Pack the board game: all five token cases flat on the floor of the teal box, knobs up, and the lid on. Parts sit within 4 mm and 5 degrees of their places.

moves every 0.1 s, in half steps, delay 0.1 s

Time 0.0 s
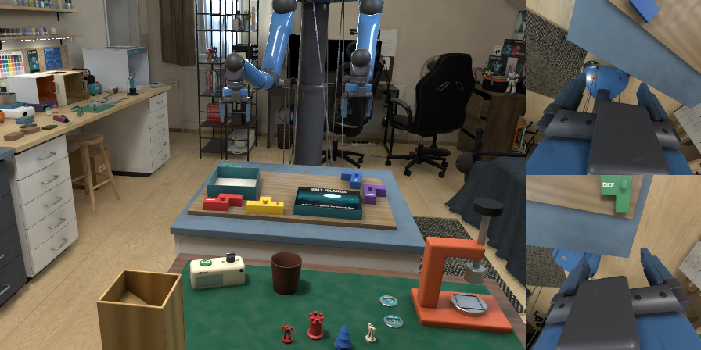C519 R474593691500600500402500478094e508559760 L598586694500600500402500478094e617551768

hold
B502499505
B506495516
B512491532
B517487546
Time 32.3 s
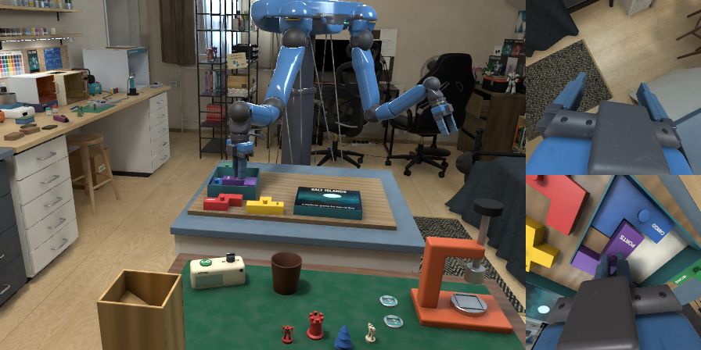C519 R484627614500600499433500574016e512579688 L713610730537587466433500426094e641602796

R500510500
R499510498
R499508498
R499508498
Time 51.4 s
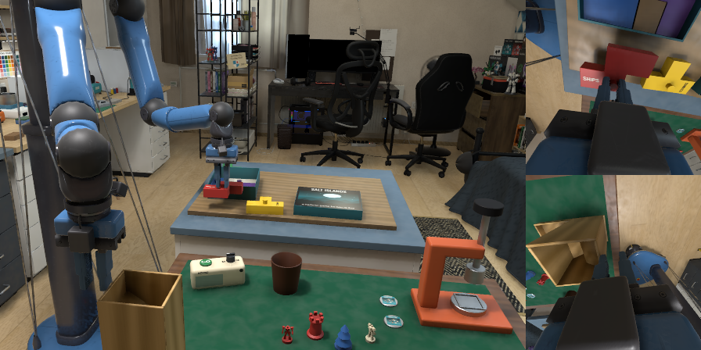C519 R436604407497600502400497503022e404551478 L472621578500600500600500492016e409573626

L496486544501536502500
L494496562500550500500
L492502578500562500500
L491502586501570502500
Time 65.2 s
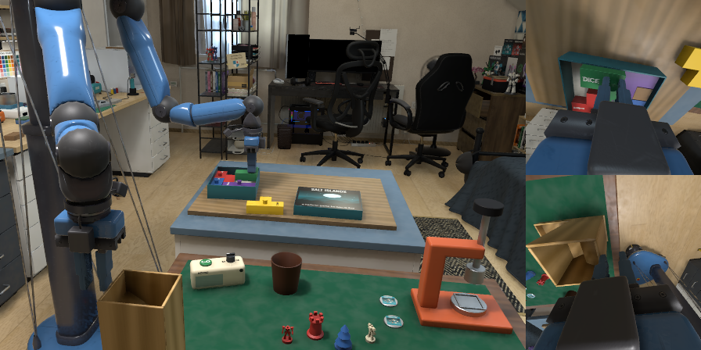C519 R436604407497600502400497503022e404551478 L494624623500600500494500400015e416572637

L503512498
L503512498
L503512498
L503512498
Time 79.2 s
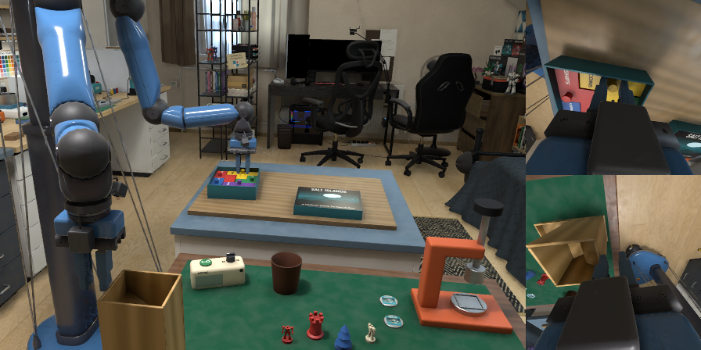C519 R436604407497600502400497503022e404551478 L485633644500600499600500495024e406575643

hold
R519504506500492500496 L501478497
R532502522499484503500 L503458498501502502500
R550498548502472506500 L511452495499510503500
R572494577504460507500 L521460495499520506483
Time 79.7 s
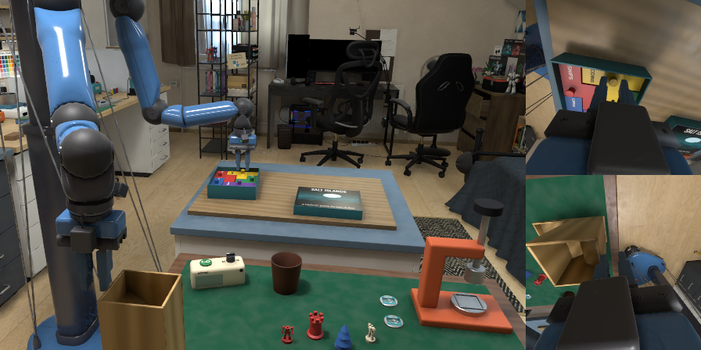C519 R436604407493600500400493497019e405552480 L485626642500600500600500493024e407575642

R592490600504450507500 L538480496501534509500
R615486620504442507500 L553498496502546513500
R513494513500500500503 L502514518497488499500 B500500500
hold
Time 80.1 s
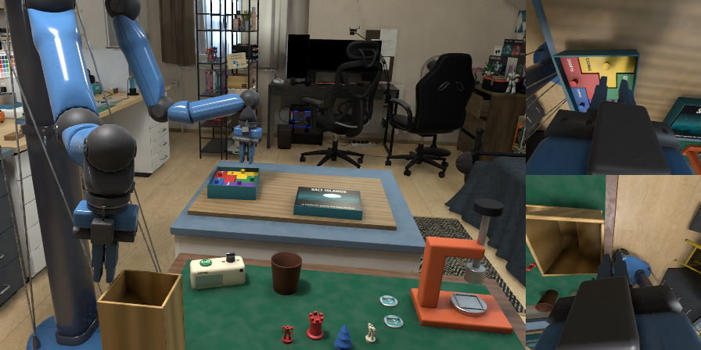C519 R438603412487599498402487485009e407554483 L490621638495600502595506469024e416572641

hold
hold
L496500498
R515496504501496494514
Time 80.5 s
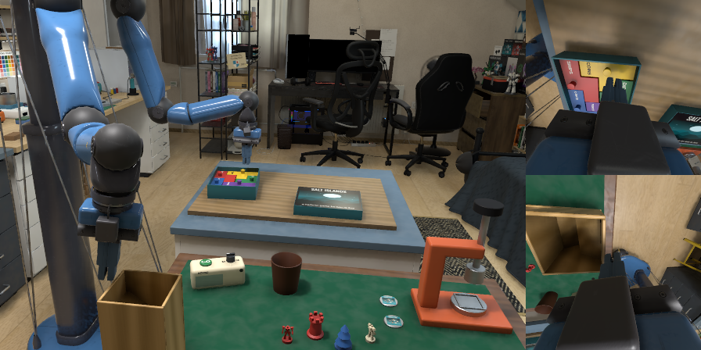C519 R438603413485599498402485486005e407554483 L488622641498600500599502484003e410574642

R506492505 L513502501499508503500
R494486509497498495500 L521496498501518504500
R485466513487500492500 L530486491503532508500
R478446517478500486500 L541478486503546512500
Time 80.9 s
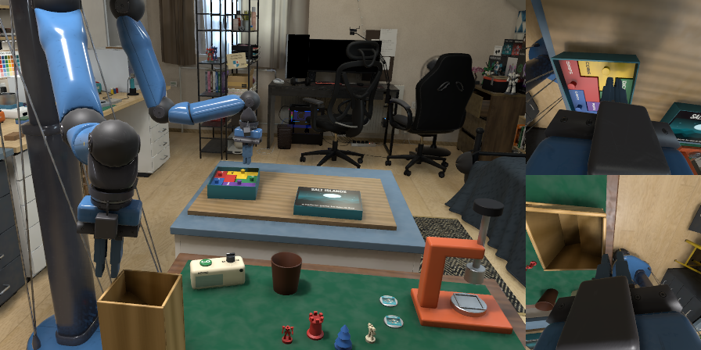C519 R438600415488599495402487485018e404558486 L490622641495600501597505474003e415572641

R490436536469500483500 L551472482506558513500
R509438556465500480500 L557468481508568512500
R523458555474494486500 L561468480511570512500
R529484543489488498500 L567470481513570513500
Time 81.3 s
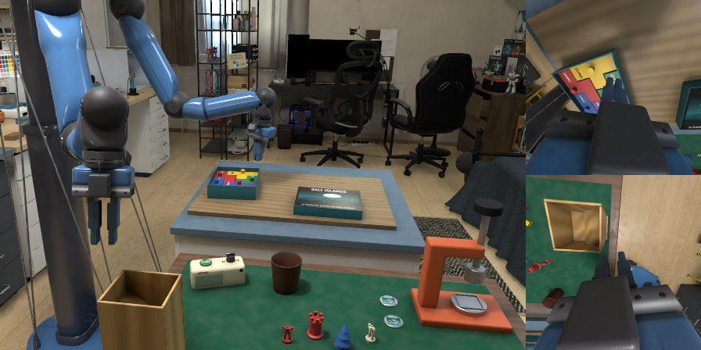C519 R437587423501596473401497487018e398568501 L502616636488599510574516434003e432565637

R542498544500476507500 L566470479514570510500
R557498558502464511500 L565468478514570507500
R568496572501456512500 L563466479516570506500
R575494585497450514500 L564466481517570503500
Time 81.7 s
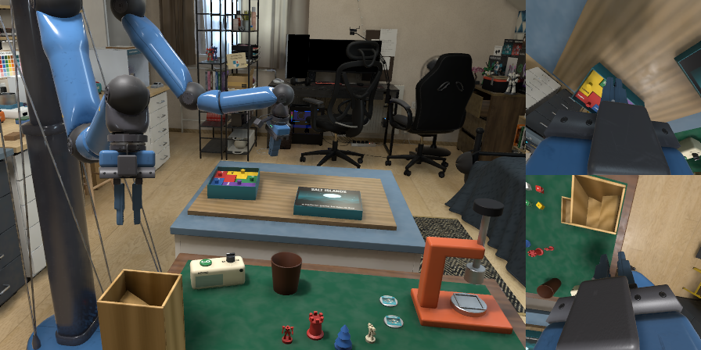C519 R446586433502596471405493470018e400568505 L515610632489596525535527410003e442558632

R579492591497448514500 L564468481517572500500
R582492592496448515500 L564468481516572499500
R583492591495446513500 L566468479517570496500
R582494589493446512500 L566470477515570494500
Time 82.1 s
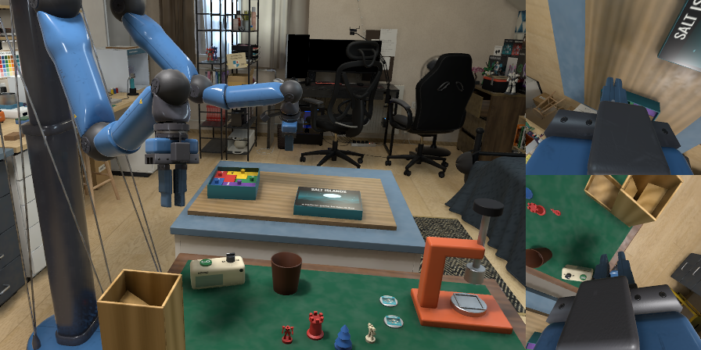C519 R465584455503595469428481433018e407569514 L531602627509591540479541411003e449551624

R581494587491448511500 L566468477513570491500
R582494589490448510500 L565468478514572488500
R581492590490448510500 L564468481513572487500
R581492590487448509500 L566468479510570486500
